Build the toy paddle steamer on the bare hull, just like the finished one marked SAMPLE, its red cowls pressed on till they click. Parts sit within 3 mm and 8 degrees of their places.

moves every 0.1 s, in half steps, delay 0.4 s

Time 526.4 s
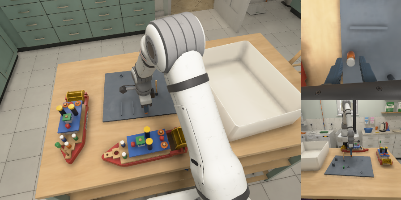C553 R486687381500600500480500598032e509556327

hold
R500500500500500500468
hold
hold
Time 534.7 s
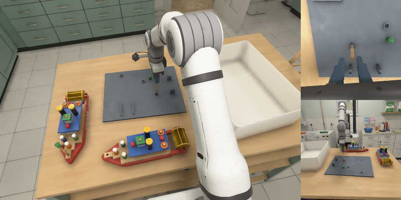C553 R500666408500600500480500598022e520558333

hold
hold
R500500500500500500477
hold
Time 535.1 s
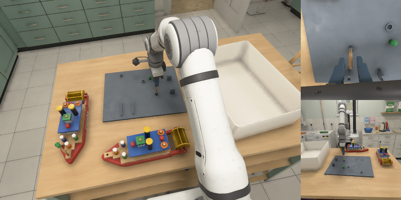C553 R500674409500600500480500598022e519562336

hold
hold
hold
hold
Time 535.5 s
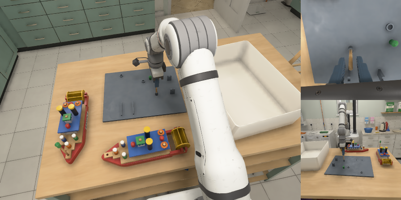C553 R500674409500600500480500598022e519562336

R502496499
R502482499
R499462498
R497436497
R493422488
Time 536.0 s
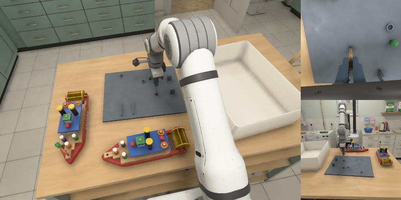C553 R500674409500600500480500598007e519562336

R476434458
R455462426
R442480408
R441486403
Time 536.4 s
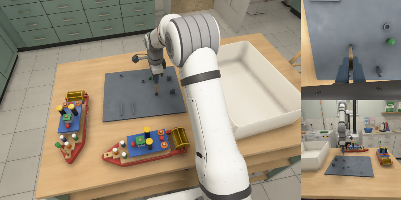C553 R500669409500600500480500598007e519559333

R441490403
R441490403
R440490405
R441490406
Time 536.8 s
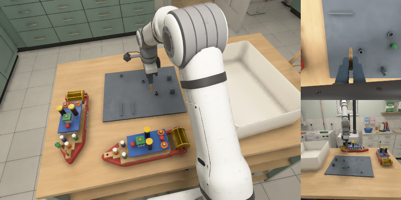C553 R492658397500600501480499598007e517549322

R442490405
R441490403
R440490405
R440492405
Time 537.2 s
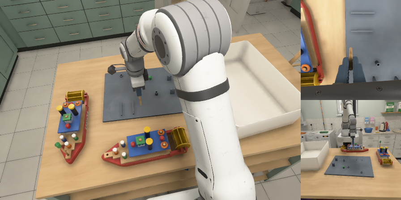C553 R481656379500600501480499598007e513541310

R441496406
R442500405
R442508405
R442518408
